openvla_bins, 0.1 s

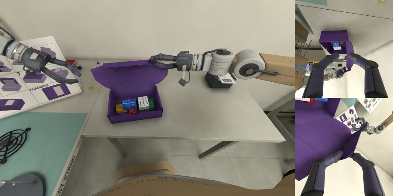R 21 -144 430, -95 -11 30, -29 -12 -95, 7, tips 0 -9 144, 0 14 145. L -293 -87 437, 70 36 61, -15 -76 63, 23, tips 0 20 146, 0 -20 146. Base. Head -9 50. Camera 1275, 0 -63 -77

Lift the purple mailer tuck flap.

127 131 132 153 131 121 0 128 129 128 128 128 128 128 128 128 128 128 128 48 128 128 128 128 128 128 128 128 128 128 128
